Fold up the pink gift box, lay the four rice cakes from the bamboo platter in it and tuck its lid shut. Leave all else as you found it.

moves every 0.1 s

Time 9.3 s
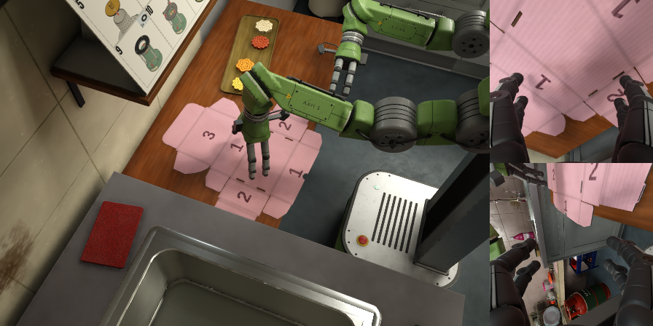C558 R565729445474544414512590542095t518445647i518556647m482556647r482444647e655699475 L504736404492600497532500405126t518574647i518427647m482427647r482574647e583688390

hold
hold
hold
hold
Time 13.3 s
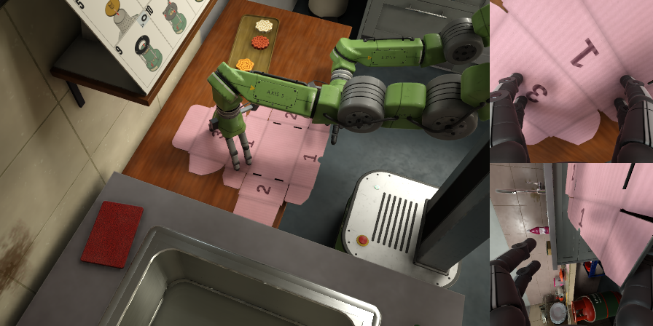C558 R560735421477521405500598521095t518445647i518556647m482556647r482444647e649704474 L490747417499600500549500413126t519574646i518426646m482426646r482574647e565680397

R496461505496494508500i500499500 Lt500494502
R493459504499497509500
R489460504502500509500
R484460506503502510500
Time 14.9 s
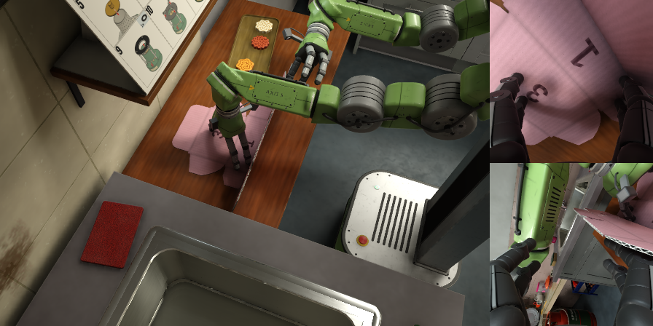C558 R538702429470517406468591527092t518445647i518553647m482556647r482444647e631697478 L490747417500600500550500413126t518573647i518427647m482426646r482574646e565679397

R540516486497498490500i500503500 Lt502498500i500503501
R538522487497497489500
R533528489497497489500i500502499 L504507499
R527533490497498490500i500502499 L504503499t501498501
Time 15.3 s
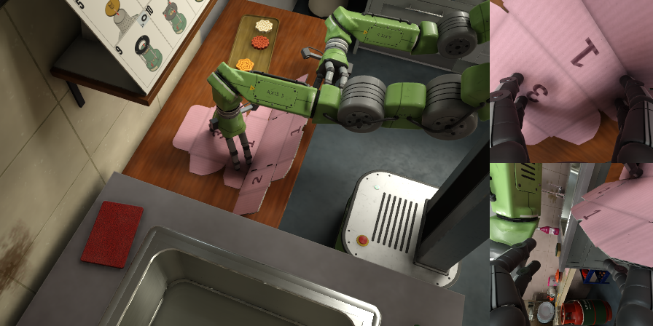C558 R553712425475518405482596522095t518445647i518556647m482556647r482444647e643700475 L490747417500600500549500413126t519573646i518427647m482426647r482574647e565679397

R522534492497499491500i500501500 L504497499500501499500
R517534493498499492500i500499500 L504483498500503500500i500502501
R513533494500500492500i500499500 L504470497501506500500m500501501
R511532495501501492500 L508468494501513500500t499502500i500498500m500499500
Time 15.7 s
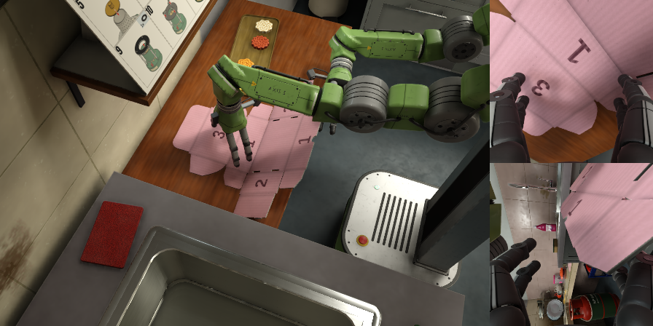C558 R559727422478519404494598521095t518445647i518556647m482556647r482444647e649703474 L491739416500600500543500410126t520572648i518428648m482428647r482573647e566678396

R510530496501501493500 L514474492500521500500t499502499i500498499m500498499r500501499
R506519497 L523480489499532500500t499502499i500498499e519510494
L532485486500541500500e525516491
R501500500 L539494485500539499500e531520490
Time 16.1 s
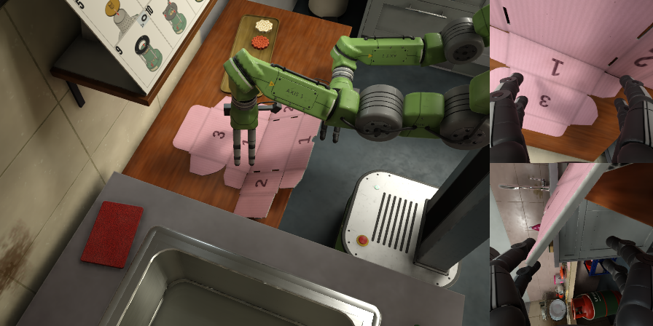C558 R561733421478520405499598521094t518445647i518555647m482556647r482444647e650704474 L502731411499600501496501400126t519574647i518426647m482426647r482574646e575682393

L541503486499532499500
L537513489499522499500
L531521492500513499500
L521528495500506499500
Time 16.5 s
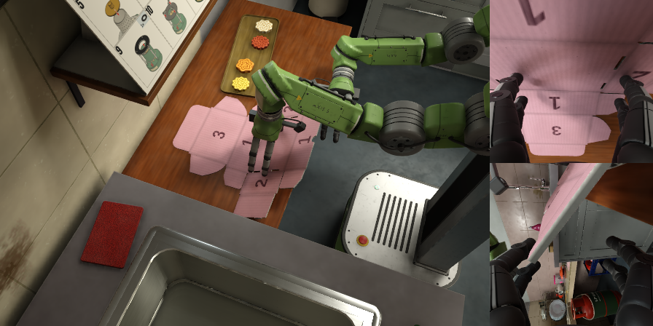C558 R561733421478520405499598521094t518445647i518555647m482556647r482444647e650704474 L516738407499600500468500405126t519574647i518426647m482426646r482574646e589691390

L512531498
L507530499
L505525500
R501499500500500500500 L504516500
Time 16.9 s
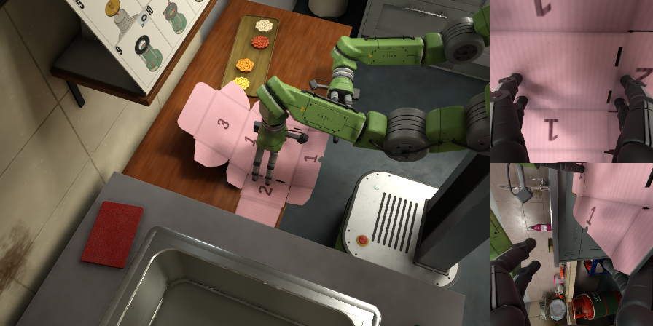C558 R561734421478520405499598521101t518445647i518562645m482556647r482444647e650704474 L518747406499600500468500405126t519575646i518425646m482426646r482575646e592696389

Ri500494501
Ri500491502 Lr500499501
Ri500489502
R499497500501501500500i500487502 Lt499498501i500501501
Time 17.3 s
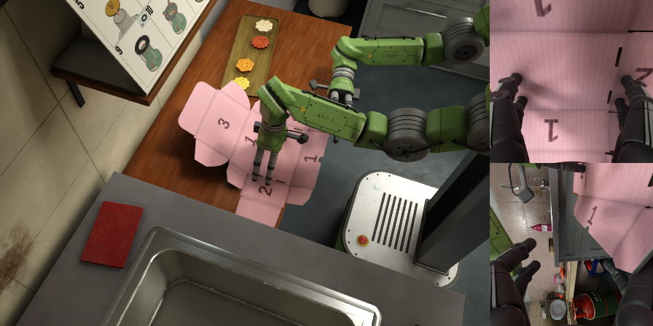C558 R561734421478520405499598521102t518445647i518563646m482556647r482444647e649704474 L518747406499600500468500405126t519575646i518425646m482426646r482575646e592696389

R496489500503502500500i500486502 Lm500500501r500498501
R493481500504504501500i500485502
R488479501506505501500i500484502
R484482502506505501500i500484501 Lt499498501i500502500m500501500
